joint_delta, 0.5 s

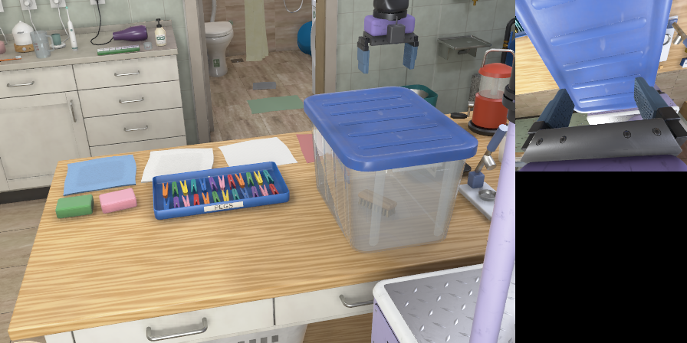R joints -44 20 -31 106 12 57 8, 750 107 378, 0 1 -100, 0 -100 -1, 94. Camera -353 589 744, 87 -15 -47, -19 -98 -5

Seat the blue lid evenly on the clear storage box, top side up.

R499500501501500499501500
